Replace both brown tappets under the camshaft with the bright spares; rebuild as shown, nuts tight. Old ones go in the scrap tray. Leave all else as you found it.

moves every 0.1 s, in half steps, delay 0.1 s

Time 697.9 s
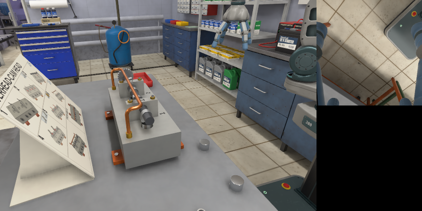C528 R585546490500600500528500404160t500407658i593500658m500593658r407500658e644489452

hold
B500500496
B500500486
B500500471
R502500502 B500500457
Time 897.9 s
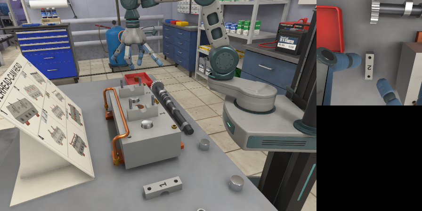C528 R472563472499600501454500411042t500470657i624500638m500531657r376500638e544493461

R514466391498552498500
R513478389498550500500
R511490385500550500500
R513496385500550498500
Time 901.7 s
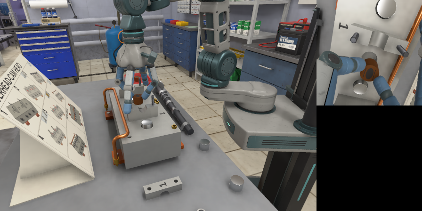C528 R482562392500600500402500518025t500479656i603500653m500523657r397500653e543490431

R495460550500510500500
R492482573502516500500i497500501
R491494591502522500500i499500500
R490500609500528500500
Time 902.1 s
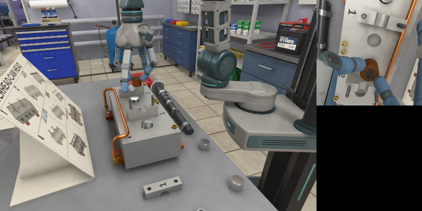C528 R481552402500600500403500525025t500479656i600500655m500523657r402500655e546489435

R489500619500532500500i498500501
R489500623500532498500
R489504621500532498500
R487512621502532500500
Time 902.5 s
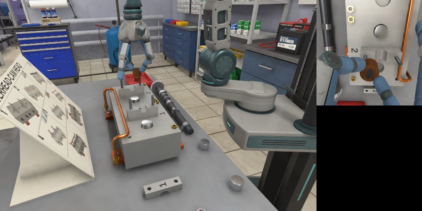C528 R479552423500600500409500542025t500479656i599500655m500523657r402500655e549489443

R487520619502532500500
R489526617500530500500e492504541
R489532617500530502500e489506543
R489538617502532502500
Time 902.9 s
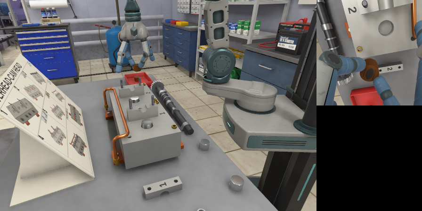C528 R476556451501600499423501564025t500479656i598500656m500523657r402500655e548490451

R489542611502532500500
R489542611502532500500
R489542615500532502500
R491542613500532502500
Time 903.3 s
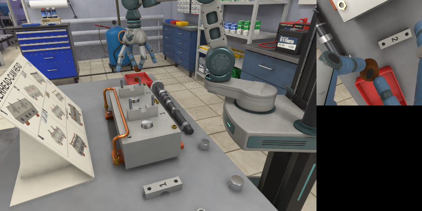C528 R474565476501600500441501580025t500479656i598500656m500523657r402500655e543492459

R488542609502530502500
R488540605502528500500
R491534589502524500500
R494524566502520502500
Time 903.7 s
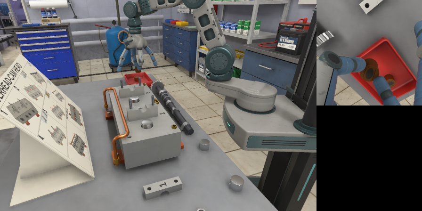C528 R471574499501600499460501592025t500479656i597500656m500523657r402500655e535497469

R496514540502512502500
hold
hold
hold
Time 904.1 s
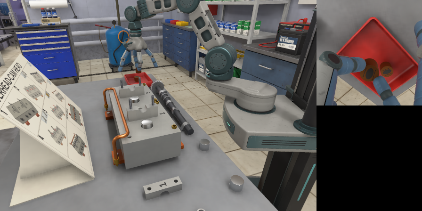C528 R471578509500600500469500595025t500479656i597500656m500523657r402500655e532500475

hold
R498500500
R500514500
R500536498
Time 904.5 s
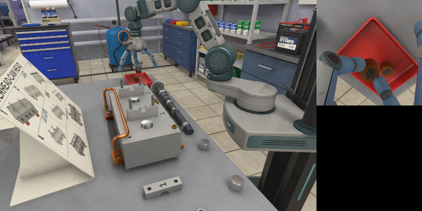C528 R470578509500600500469500595025t500479656i597500656m500523657r402500655e532500474

R500556498500498500500
R500566498
R500560498
R500546498
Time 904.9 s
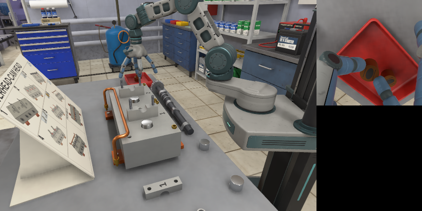C528 R470586509500600500468500595025t500479656i597500656m500523657r402500655e530501475

R500526498
R502512500
hold
hold
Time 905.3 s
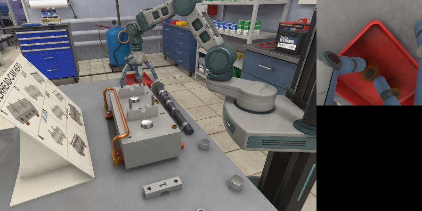C528 R470595509500600500468500595025t500479656i597500656m500523657r402500655e529502476

R500500500
Rt500508496m500484492
Rt500503499m500495498
Rt500499500m500501500
Rt500497500m500503500
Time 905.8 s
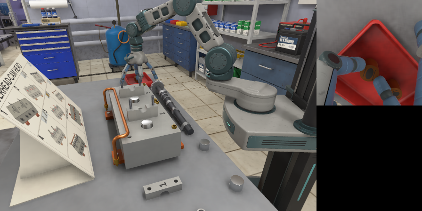C528 R470595509500600500468500595025t500478657i597500656m500523657r402500655e529502476

Rt500495500m500505500
Rt500493500i513500493m500507500r488500494
Ri519500488m500505501r482500489
Ri519500487r485500491
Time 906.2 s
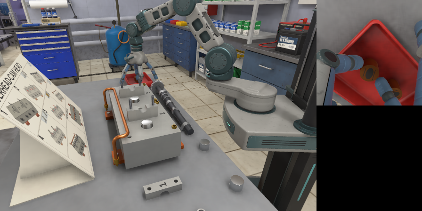C528 R470595509500600500468500595036t500473657i600500655m500528657r400500654e529502476

Rt500499501i513500490r486500490
Ri509500493r491500493
Rr492500494
Ri504500497r495500496
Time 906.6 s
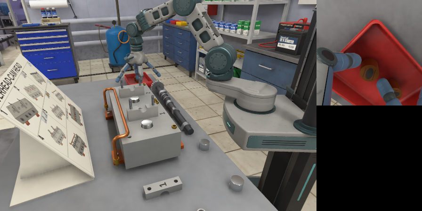C528 R470595509500600500468500595042t500470658i619500642m500531658r382500643e529502476

Ri503500498r497500497
hold
R500482500
R500452500
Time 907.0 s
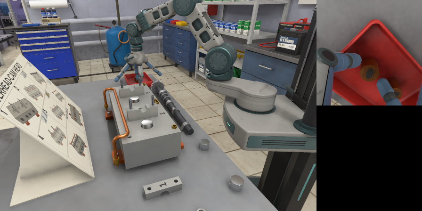C528 R470595509500600500468500595042t500470658i624500638m500531658r376500638e529502476

R505428488e525482490
R514422469500498500500
R525430448498490500500
R534444426498482498500
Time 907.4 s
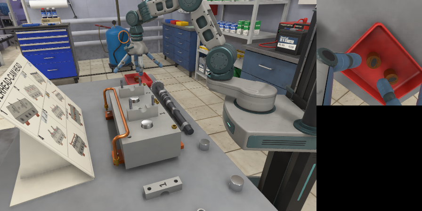C528 R472580505499600501467499594042t500470658i624500638m500531658r376500638e534498473

R541450409500476498500
R544450401500474498500
R546450399500474498500
R546450399498472498500
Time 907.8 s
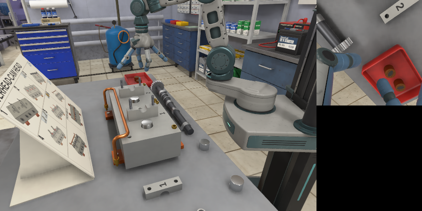C528 R481569486499600501451499587042t500470658i624500638m500531658r376500638e546491463

R548450399498472498500
R548450399498472498500
R548458397498472498500
R548470395500472498500
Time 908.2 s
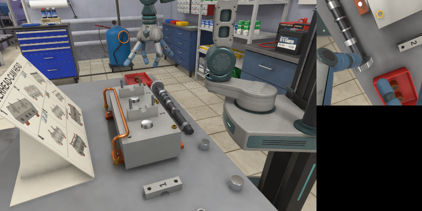C528 R491559465499600500435499576042t500470658i624500638m500531658r376500638e561489455

R550484393500474498500
R550494389498474498500e542508498
R552498389498472498500
R552498389498472498500
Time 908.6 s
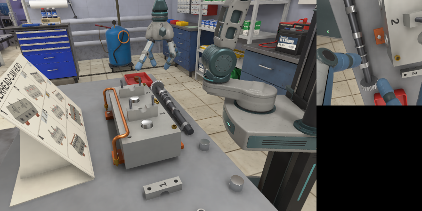C528 R501556442499600501421499562042t500470658i624500638m500531658r376500638e573490452

R552500389500472498500
R549500389500472498500
R549500389498472498500
R552500389498472498500
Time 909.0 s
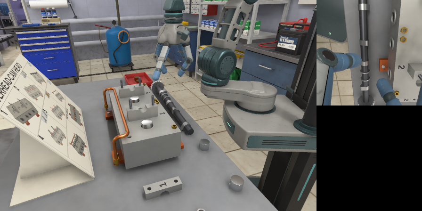C528 R512555419499600501411499545042t500470658i624500638m500531658r376500638e576493453

R551500389500472498500
R551502389500474498500
R549502389498474498500
R550500391498474498500
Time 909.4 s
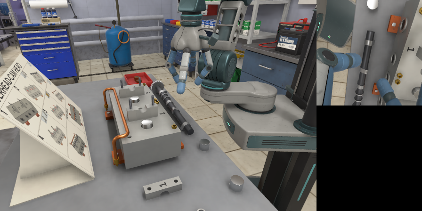C528 R522556399500600501404499529042t500470658i624500638m500531658r376500638e570494452

R546502401498474500500e461490458
R539508416498478500500e466488460
R526524438498482498500e478490463
R518546459498482498500
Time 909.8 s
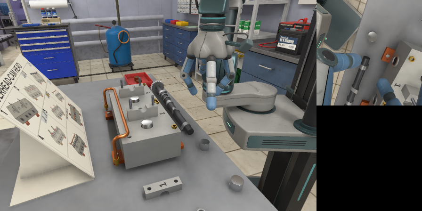C528 R532557377500600501401500510042t500470658i624500638m500531658r376500638e563492443

R509572477498482500500
R504590492498482500500
R500588498500486500500
R500570500
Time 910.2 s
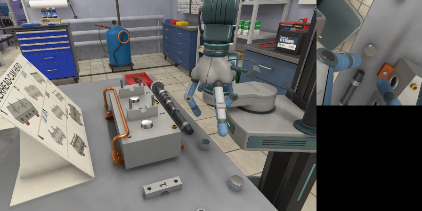C528 R534572373500600501400500497042t500470658i624500638m500531658r376500638e560491438

R500544500498498500500
R500520502
R500504502
hold
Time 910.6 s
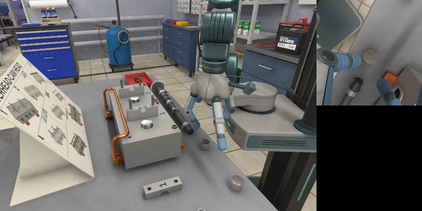C528 R534580373500600500400500496042t500470658i624500638m500531658r376500638e559490436

hold
R498524500
R496548498
R496560498e476492471
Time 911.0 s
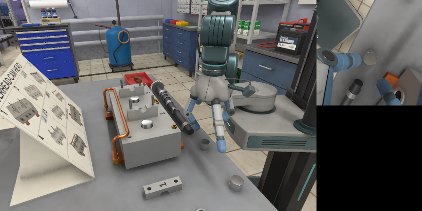C528 R534583373500600500400500496042t500470658i624500638m500531658r376500638e559490435

R496558498e470492472
R498548502e476496475
R500534500e485498483
R500518500e492500492
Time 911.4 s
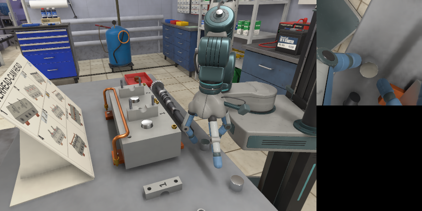C528 R533595373500600501400500496042t500470658i624500638m500531658r376500638e554489429

hold
hold
Rt500506500m500494500
hold
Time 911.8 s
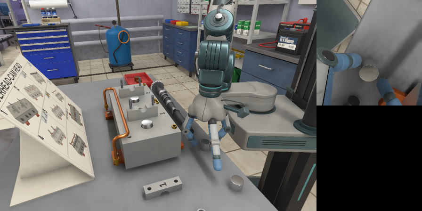C528 R533596372500600500400500496042t500470658i624500638m500531658r376500638e553489428

Rt500506500m500494500
Rt500506500m500494500
Rt500506500m500494500
Rt500502499m500498499
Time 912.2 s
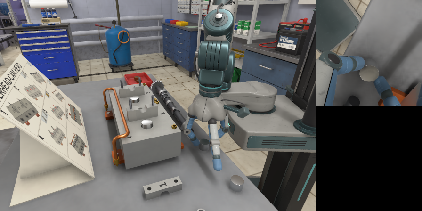C528 R533596373500600500400500496028t500477658i624500638m500524658r376500638e553489428

Rt500506496i499500501m500490495r501500501
Rt500511494i495500504m500482491r504500504
Rt500514493i493500506m500477488r507500506
Ri493500506m500478489r507500506
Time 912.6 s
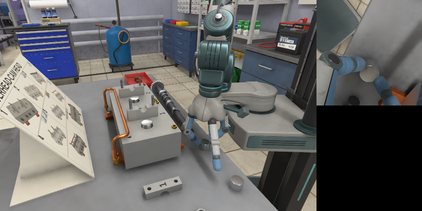C528 R533596373500600500400500496025t500478657i621500640m500523658r378500640e553489428

Ri493500505r507500506
Ri493500505r507500505
Ri493500505r507500505
Ri493500505r506500504
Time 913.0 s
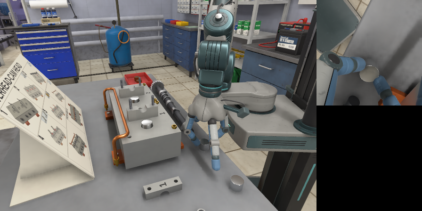C528 R533596373500600500400500496025t500479657i613500647m500523657r387500647e553489428

R500486500i493500505r507500504
R500464500i493500504r506500504
R500436500r506500503
R500412500r505500503
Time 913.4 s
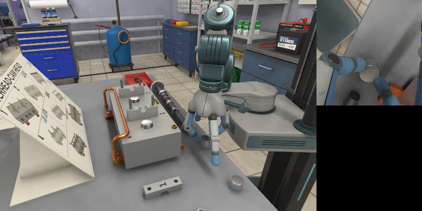C528 R533591373500600500400500496025t500479657i605500652m500523657r394500652e554489430

R500396500i496500502r503500501
R500388500i495500502r503500502
R500392500e503502524
R498406502i496500502r503500501
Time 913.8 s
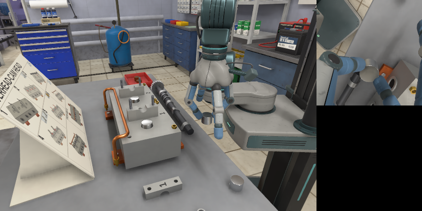C528 R533569372500600499400500496025t500479657i600500655m500523657r399500654e557490439

R489424513502496500500r501500500
R471442526502490500500
R449462547502482500500r502500501
R428480566500478500500
